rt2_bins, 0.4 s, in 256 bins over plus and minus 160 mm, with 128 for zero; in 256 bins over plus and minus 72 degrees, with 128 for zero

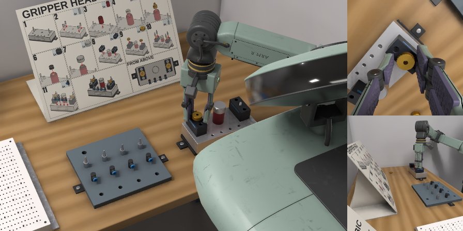R 619 -83 100, 0 0 -100, 74 67 0, 33. Base. Camera -271 483 1070, 64 -36 -68, -47 -88 3

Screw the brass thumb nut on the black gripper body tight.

0 129 128 128 128 128 211 185 128 128 128
